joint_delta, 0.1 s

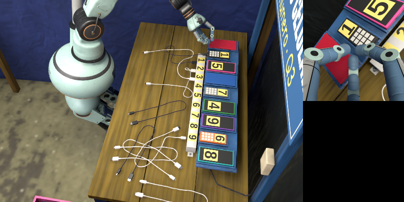R joints -14 26 116 -94 44 -69, 538 -36 134, 54 -56 -63, -73 5 -68, 9, tips 0 -14 144, 10 6 144, -11 6 144. Torso joints 243. Base. Camera 81 -1226 1232, 8 61 -78, 99 -15 -1

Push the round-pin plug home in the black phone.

R526463587330451672510t500496502i506504503m496503503 B500500500
